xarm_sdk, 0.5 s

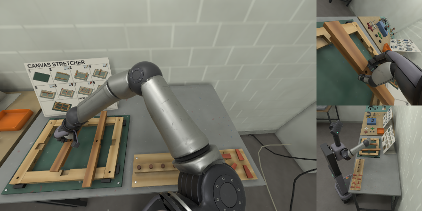R 565 57 68, 10 3 -99, 63 77 9, 23, tips 15 20 104, 17 56 105, 3 56 105, -10 55 102. Base. Head -43 48. Camera 109 -56 588, 49 -46 -74, -68 -73 0
arm.set_servo_cartesian([565.0, 56.7, 68.2, 175.0, 3.4, 140.5])
arm.set_gripper_position(247)
arm.move_thumb(14.7, 20.0, 104.4)
arm.move_index(16.6, 56.1, 105.4)
arm.move_middle(3.2, 55.9, 105.0)
arm.move_ring(-10.4, 55.3, 102.2)
base.move(0.0, 0.0, 0.0)
head.move(-43.2, 48.0)

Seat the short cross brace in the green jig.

arm.set_servo_cartesian([566.5, 57.6, 51.2, 170.7, 6.2, 142.5])
arm.set_gripper_position(87)
arm.move_thumb(14.7, 58.0, 86.4)
arm.move_index(16.7, 31.7, 95.2)
arm.move_middle(4.1, 45.2, 100.9)
arm.move_ring(-10.1, 50.5, 101.0)
base.move(0.0, 0.1, 0.0)
